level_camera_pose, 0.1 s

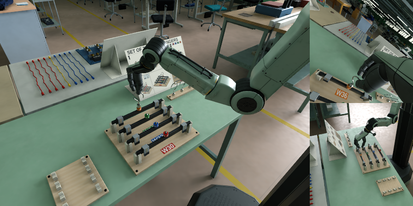R -73 502 710, 0 100 0, -52 0 86, 14, tips 20 39 149, 27 73 150, 5 72 150, -16 73 145. Base. Camera 709, 1 63 77, 100 -2 0
R482626427500600500448500586014t500500500i500500500m500500500r500500500 B500500500

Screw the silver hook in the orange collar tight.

R482626427499600499426500567014t500501500m500499499
